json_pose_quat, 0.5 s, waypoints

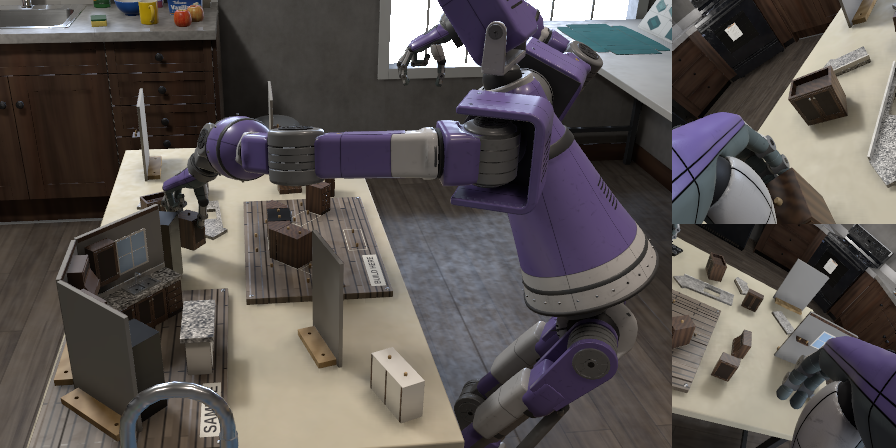R 346 -426 287, 0 0 -100, 99 17 0, 63, tips 15 7 124, 23 86 125, 6 85 125, -10 40 66. L 692 118 90, 0 0 -100, -99 13 0, 42, tips 15 -18 124, 24 -74 126, 6 -74 125, -10 -43 56. Base. Camera -148 1413 831, 33 -83 -44, -93 -37 1
{"right": {"position": [0.346, -0.426, 0.287], "rotation": [0.001, 0.644, 0.765, 0.000], "gripper": 0.063, "thumb": [0.015, 0.007, 0.124], "index": [0.023, 0.086, 0.125], "middle": [0.006, 0.085, 0.125], "ring": [-0.010, 0.040, 0.066]}, "left": {"position": [0.692, 0.118, 0.090], "rotation": [0.000, -0.659, 0.752, 0.000], "gripper": 0.042, "thumb": [0.015, -0.018, 0.124], "index": [0.024, -0.074, 0.126], "middle": [0.006, -0.074, 0.125], "ring": [-0.010, -0.043, 0.056]}, "base": [0.000, 0.000, 0.000]}

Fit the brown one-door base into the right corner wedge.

{"right": {"gripper": 0.064, "middle": [0.006, 0.086, 0.125], "ring": [-0.010, 0.041, 0.066]}, "left": {"position": [0.686, 0.109, 0.127], "rotation": [0.000, -0.655, 0.755, 0.000], "gripper": 0.027, "thumb": [0.017, -0.040, 0.120], "index": [0.023, -0.063, 0.124], "middle": [0.006, -0.063, 0.122], "ring": [-0.010, -0.044, 0.055]}}
